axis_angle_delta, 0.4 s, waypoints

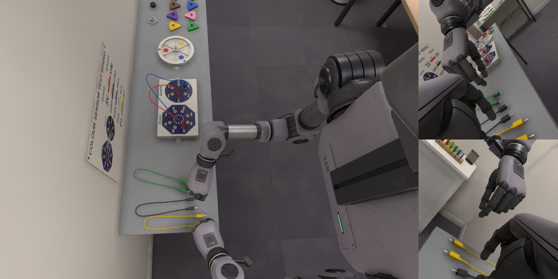R 352 -85 932, 18 11 -98, 21 97 15, 10, tips 15 29 124, 22 64 125, 5 44 74, -11 40 66, -27 38 59. L 333 50 933, 18 -10 -98, -22 97 -14, 11, tips 15 -29 124, 22 -65 125, 5 -43 74, -11 -40 66, -27 -38 59. Base. Camera 373 72 1812, -7 -37 -92, -100 5 6

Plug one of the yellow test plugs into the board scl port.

right position: 2.4 0.9 -4.8; rotation: -0.10 0.99 -0.05 28.9; gripper: 1.0; thumb: 0.0 0.0 0.0; index: 0.0 0.0 0.0; middle: 0.0 0.0 0.0; ring: 0.0 0.0 0.0; little: 0.0 0.0 -0.1
left position: 3.5 -1.5 -5.9; rotation: 0.08 1.00 0.04 29.2; gripper: 1.0; thumb: 0.0 0.0 0.0; index: 0.0 -0.1 0.0; middle: 0.0 0.0 -0.1; ring: 0.0 0.0 0.0; little: 0.0 0.0 0.0
base: 0.0 0.0 0.0
